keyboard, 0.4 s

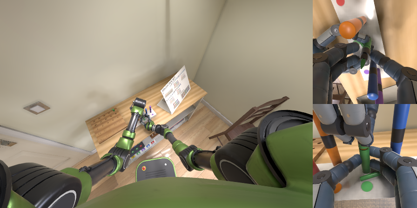R -125 875 426, -59 11 80, 81 0 59, 7, tips 0 -12 144, 12 13 146, -12 12 146. L -127 828 430, 1 99 -11, -24 11 97, 17, tips 0 17 145, 12 -17 146, -12 -17 146. Base. Camera 939, 0 84 54, 100 0 0

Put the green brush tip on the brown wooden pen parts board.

R> x7 L> w1 e1 x12 thumb 0 -6 0 index 0 6 0 middle 0 7 0
